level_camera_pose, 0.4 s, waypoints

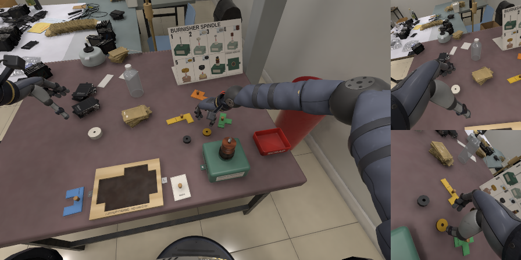R 44 606 504, 0 100 1, -74 -1 68, 45, tips 15 17 124, 24 77 125, 6 77 125, -10 42 63, -22 40 57. L -407 404 407, 39 91 17, 41 0 -91, 96, tips 15 12 123, 21 -106 124, 4 -106 125, -13 -107 122, -28 -104 102. Base. Head 2 53. Camera 712, 0 80 60, 100 0 0
R511652376500600501426499568045t500500500i500500500m500500500r500500500l500500500 L398601352539591517541500409096t500500500i500500500m500500500r500500500l500500500 B500500500 E500500

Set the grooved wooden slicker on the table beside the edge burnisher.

R514629370500600500430500572056t500494500i500504500m500504500r500499502l500500501 E500499
